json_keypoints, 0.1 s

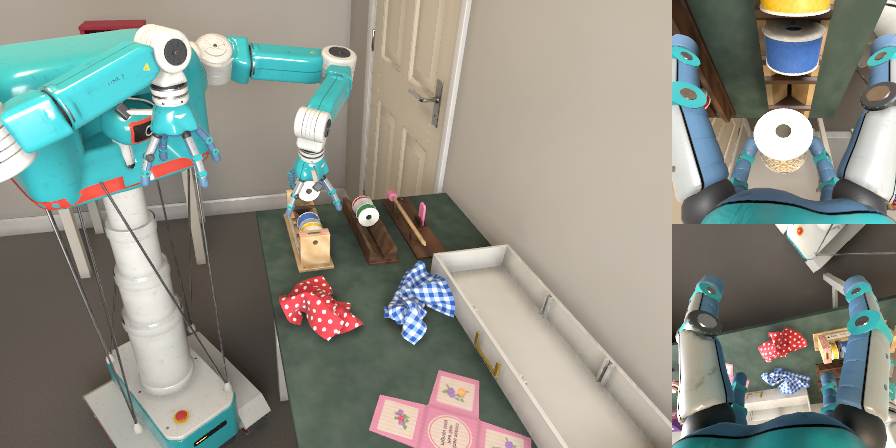R 354 -3 334, 0 0 -100, 0 100 0, 126, tips 0 -73 123, 72 0 123, 0 72 123, -72 0 123. L 327 337 138, -22 14 -97, 21 -96 -19, 121, tips 0 88 115, 88 0 115, 0 -47 124, -46 0 123. Base. Camera 1126 -378 739, -59 60 -54, 70 71 2
{"right": {"points": [354.7, -3.3, 454.3, 354.4, -76.3, 334.3, 354.5, 69.8, 334.3], "thumb": [0.0, -72.6, 123.2], "index": [72.4, 0.0, 123.3], "middle": [0.0, 72.4, 123.3], "ring": [-72.4, 0.0, 123.3]}, "left": {"points": [353.1, 319.4, 254.1, 341.5, 268.8, 124.9, 312.0, 404.4, 151.7], "thumb": [0.0, 87.8, 114.7], "index": [87.7, 0.0, 114.7], "middle": [0.0, -46.9, 123.6], "ring": [-45.7, 0.0, 123.4]}, "base": [0.0, 0.0, 0.000]}

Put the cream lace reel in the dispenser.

{"right": {"points": [354.8, -3.2, 454.2, 354.7, -76.3, 334.2, 354.7, 69.8, 334.2]}, "left": {"points": [345.5, 315.7, 241.6, 331.3, 272.2, 113.9, 305.3, 393.7, 138.2], "thumb": [0.0, 87.7, 115.1], "index": [87.4, 0.0, 114.5], "middle": [0.0, -37.8, 122.8], "ring": [-35.9, 0.0, 122.5]}, "base": [-0.2, 0.0, 0.000]}
